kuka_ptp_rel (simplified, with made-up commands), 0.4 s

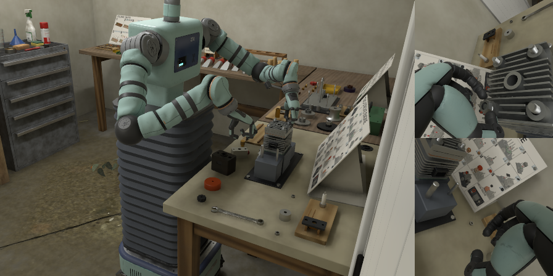R joints 20 47 -15 127 77 -100 50, 421 -220 192, 0 0 -100, 91 42 0, 13, tips 14 22 91, 15 57 92, 5 37 63. L joints 51 29 -40 95 76 -84 30, 510 32 183, 0 -2 -100, -64 77 -1, 11, tips 15 -21 90, 17 -53 91, 5 -37 53. Torso joints 322. Base. Camera 817 -1274 694, -41 82 -41, 89 46 3

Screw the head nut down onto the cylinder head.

R: PTP_REL {A1 0.04, A2 0.04, A3 0.04, A4 0.00, A5 0.09, A6 -0.02, A7 0.02}
R: GRIP(13.2)
L: PTP_REL {A1 0.71, A2 -1.69, A3 -0.57, A4 0.93, A5 -0.32, A6 -3.12, A7 2.82}
L: GRIP(10.1)
L: SET_index({index_x -1.0, index_y -0.2, index_z 0.0})
L: SET_middle({middle_x 0.0, middle_y 0.1, middle_z 6.0})
